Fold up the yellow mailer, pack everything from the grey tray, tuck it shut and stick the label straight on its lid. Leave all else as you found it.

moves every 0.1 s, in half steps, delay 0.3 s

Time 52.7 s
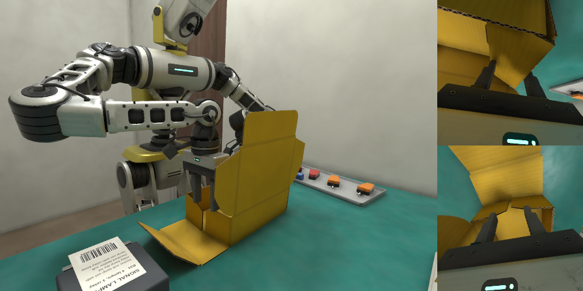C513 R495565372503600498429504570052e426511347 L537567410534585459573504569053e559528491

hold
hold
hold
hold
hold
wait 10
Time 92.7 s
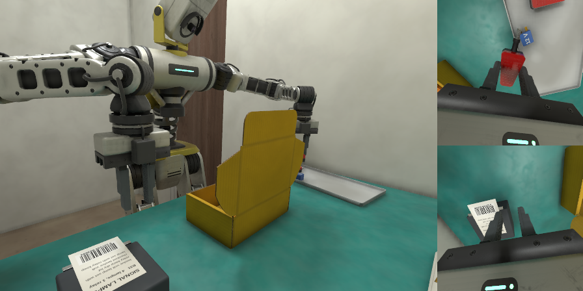C513 R466550342500600501572499569031e394498348 L573553451501600501599499513036e567493525

L416500408498442500500
L419500404498446500500
L425504400500462500500
L429510398500480500500
L437534406498492500500
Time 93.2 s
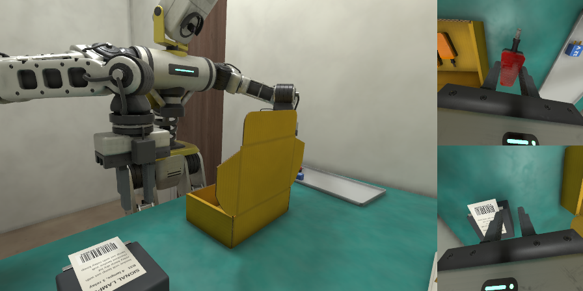C513 R466550342500600501572499569031e394498348 L550553427500600500580500560036e572503499

L446562423e466528423
L467594455
L487608480
L498588498
L502550502
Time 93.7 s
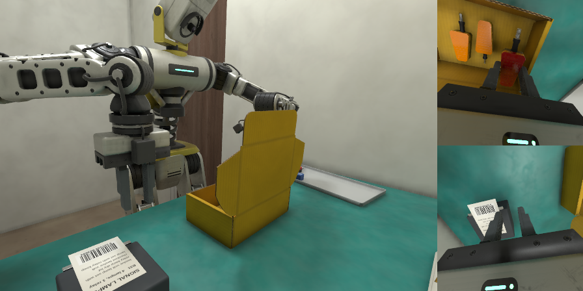C513 R466550342500600501572499569031e394498348 L533562404500600500571499571036e565512470

L502522502
hold
hold
hold
hold
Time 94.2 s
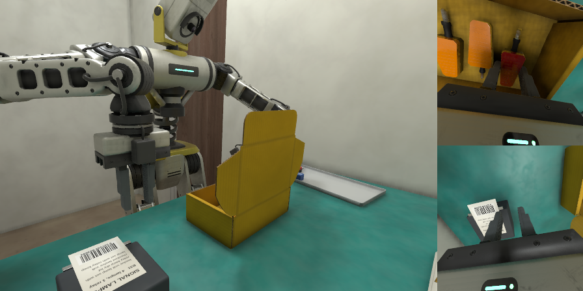C513 R466550342500600501572499569031e394498348 L532578403500600500571500571036e560519469

L502500502500500500512
hold
L500500500
hold
L500496500
L500472500
L502442500
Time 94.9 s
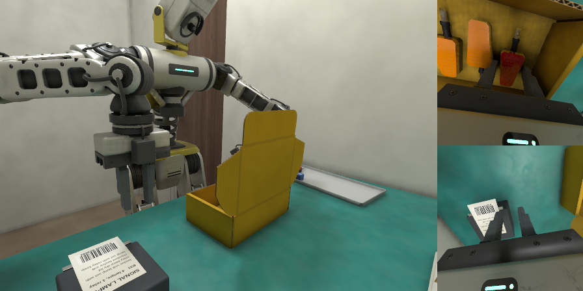C513 R466550342500600501572499569031e394498348 L532578403500600500571500571048e561519469

L506412508
L513400522
L533420551e535458545
L552448581502498500500
L563472598502494502500
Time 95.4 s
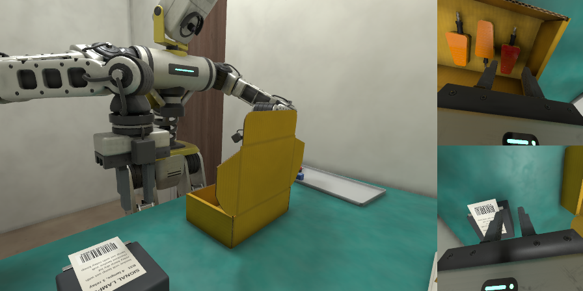C513 R466550342500600501572499569031e394498348 L533564404500600499571500571048e563515469

L563484604502486502500
L563492604502472500500
L563496602500458500500
L565500602500450500500
L565500604502450500510
